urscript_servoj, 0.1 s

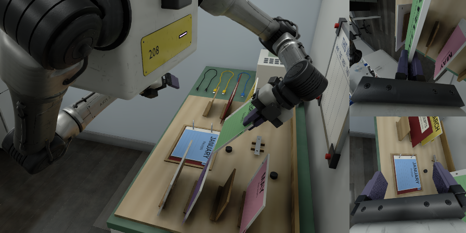R joints -34 -3 -89 105 -39 -48 150, -92 275 285, 20 81 -55, 88 10 47, 94. L joints 42 48 -73 127 94 -94 -7, 236 166 298, -64 -13 -76, 76 8 -65, 6. Torso joints 615. Base. Camera 364 -507 721, -40 75 -52, 89 46 -2
servoj([-0.5994, -0.0489, -1.5565, 1.8316, -0.6829, -0.8300, 2.6151]) # right
rq_move(0) # right
servoj([0.7380, 0.8428, -1.2811, 2.2184, 1.6393, -1.6453, -0.1182]) # left
rq_move(240) # left
set_torso([0.615])
set_base([0.000, 0.000, 0.0000])

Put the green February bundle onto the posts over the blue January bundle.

servoj([-0.6002, -0.0484, -1.5563, 1.8317, -0.6849, -0.8301, 2.6157]) # right
servoj([0.6713, 0.9621, -1.2800, 2.2053, 1.7493, -1.6502, -0.2547]) # left
rq_move(255) # left
set_base([0.000, 0.000, 0.0001])
